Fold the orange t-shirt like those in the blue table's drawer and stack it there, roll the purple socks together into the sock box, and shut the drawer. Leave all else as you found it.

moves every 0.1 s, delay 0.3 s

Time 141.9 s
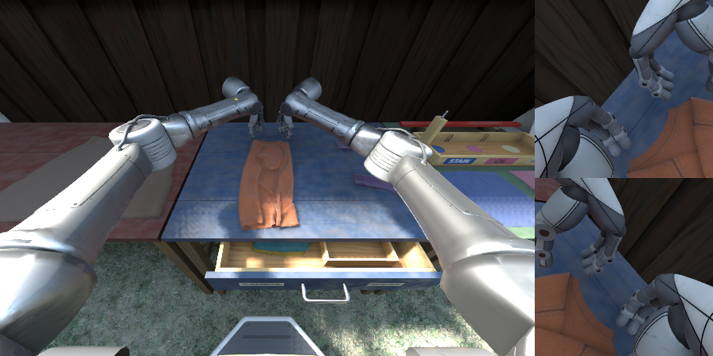C545 R522608430501600497463503593044t514521634i525581635m506581635r489581631e577566332 L489608432499600496462496408044t514479634i525419636m506419635r489419632e433558335 E500545

hold
hold
R501499498
hold
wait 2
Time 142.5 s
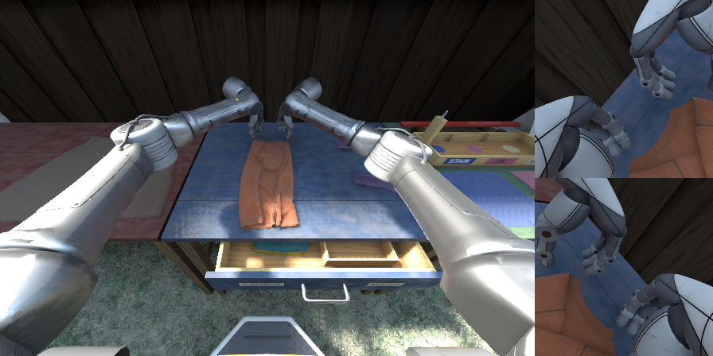C545 R522608430501600497463503593044t514521634i525581635m506581635r489581631e577566332 L489608433499600497462496408044t514479634i525419636m506419635r489419632e433559335 E500545

R500502499 L500501498
R499505498 L500505497
R499508497 L500508497
R499510497 L500509497
R500511498 L501511497
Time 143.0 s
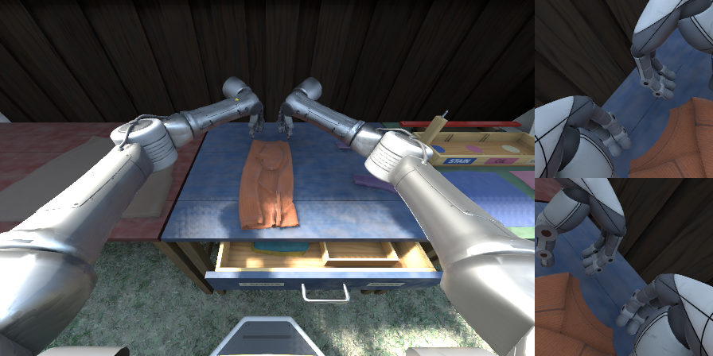C545 R522608430501600497463503593044t514521634i525581635m506581635r489581631e577566332 L489608433499600497462496408044t514479634i525419636m506419635r489419632e433559335 E500545

R500511498 L501512497
R499512497e496503500 L500512497
R499512497 L500511497
R499511497 L500510497
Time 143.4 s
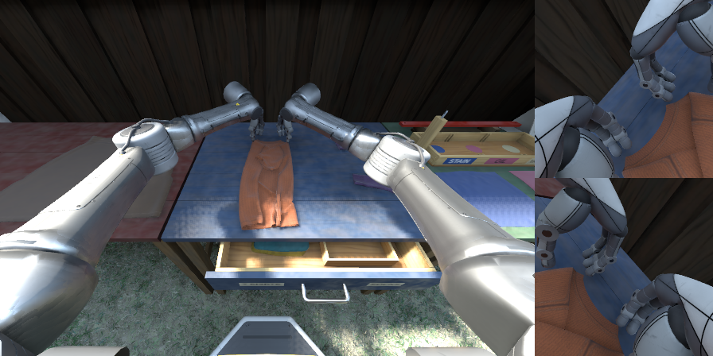C545 R522613430501600497463503593044t514521634i525581635m506581635r489581631e577568332 L490613432499600497462496408044t514479634i525419636m506419635r489419632e433561335 E500545

R499510497 L500510497
R499509497 L500509497
R499507498 L501507497
hold
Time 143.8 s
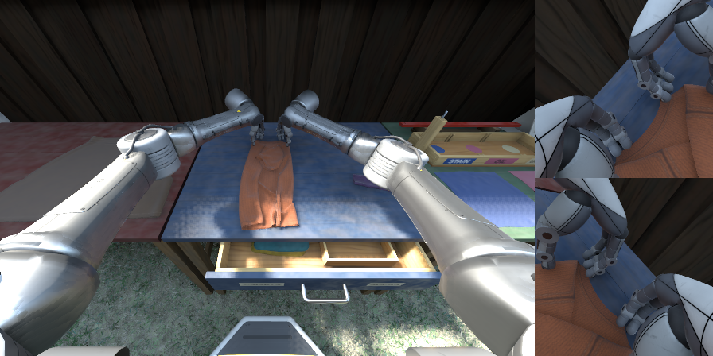C545 R522618429501600497463503593044t514521634i525581635m506581635r489581631e577570331 L490618432499600497462496408044t514479634i525419636m506419635r489419632e433564334 E500545

R500501498 L500501498
hold
Rt500500501i500499500
Rm500499500r500498500 Lt500498500i500502500m500501500r500502500
